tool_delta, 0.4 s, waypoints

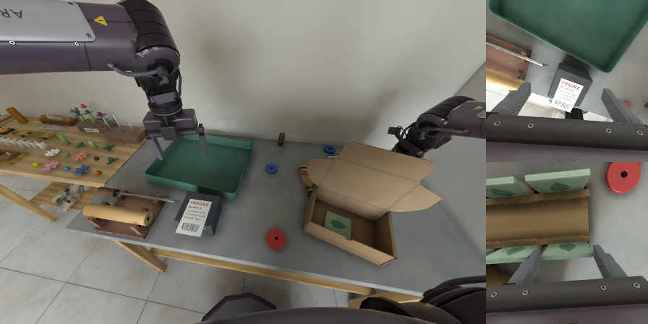R 495 461 391, -1 99 15, 100 0 4, 80. L -171 306 344, 0 100 0, 99 0 13, 110. Base. Camera 552, 0 71 71, 100 0 0

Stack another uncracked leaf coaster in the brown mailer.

R505499466500500500494 L500500500500500500500 B500500500
